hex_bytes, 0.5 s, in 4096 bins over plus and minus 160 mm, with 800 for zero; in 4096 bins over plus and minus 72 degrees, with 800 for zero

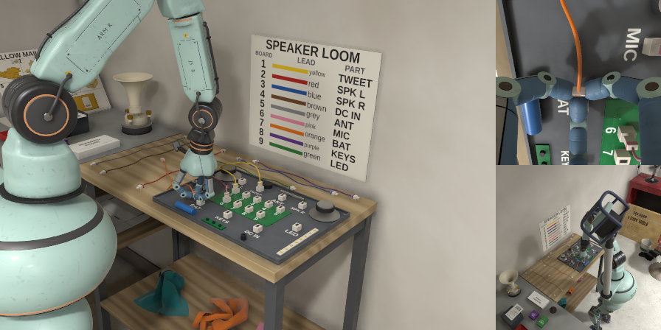R -132 582 1141, -15 98 13, 94 10 33, 7, tips 0 -12 132, 11 7 132, -7 4 130. Base. Camera 603, 1 39 92, 100 -2 0

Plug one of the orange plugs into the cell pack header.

79C8367F880280B80BFFF80080A7F47FF7F87FA7FC801801800800800
